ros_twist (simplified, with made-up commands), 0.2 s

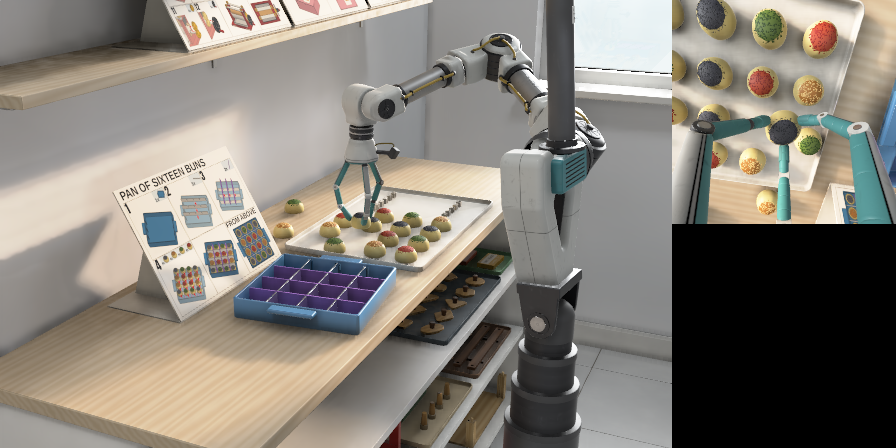R 555 -144 83, 0 0 -100, 21 98 0, 41, tips 0 -27 199, 23 14 199, -23 13 199. Base. Camera -609 1709 821, 53 -79 -33, -83 -55 0

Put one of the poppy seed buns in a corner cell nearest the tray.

twist: {linear: {x: -0.151, y: 0.184, z: -0.001}, angular: {x: -0.01, y: -0.01, z: -0.28}}
gripper: {position: 0.026}
thumb: {thumb_x: 0.000, thumb_y: 0.000, thumb_z: 0.000}
index: {index_x: 0.000, index_y: 0.000, index_z: 0.000}
middle: {middle_x: 0.000, middle_y: 0.000, middle_z: 0.000}
cmd_vel: {linear: {x: 0.000, y: 0.000}, angular: {z: 0.00}}
